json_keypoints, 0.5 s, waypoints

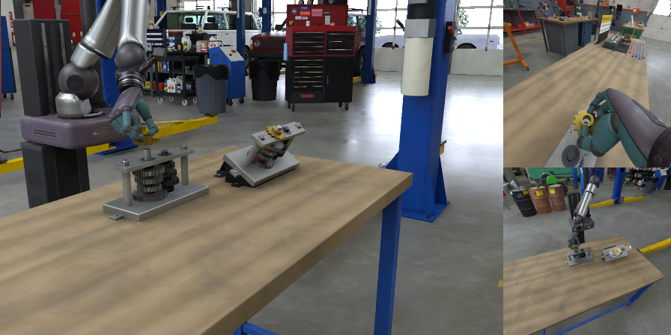R 516 -170 1018, 49 9 -87, 17 -99 0, 13, tips 18 27 107, 18 65 108, 6 45 62, -11 43 56, -22 42 50. Base. Camera 1326 -940 1256, -54 80 -27, 83 56 0
{"arm": {"points": [456.8, -180.7, 1122.2, 513.0, -154.2, 1018.2, 518.6, -186.6, 1018.2], "thumb": [17.8, 27.0, 107.3], "index": [17.6, 64.6, 108.4], "middle": [6.4, 45.1, 62.4], "ring": [-10.6, 42.5, 56.0], "little": [-22.0, 41.8, 50.5]}, "base": [0.0, 0.0, 0.000]}

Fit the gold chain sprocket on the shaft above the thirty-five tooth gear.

{"arm": {"points": [457.2, -182.4, 1106.5, 514.3, -162.1, 1002.4, 517.7, -181.8, 1002.3], "thumb": [18.5, 45.8, 98.2], "index": [21.4, 46.1, 98.0], "middle": [6.4, 45.1, 62.3], "ring": [-10.8, 42.7, 55.8], "little": [-21.6, 41.8, 50.4]}}
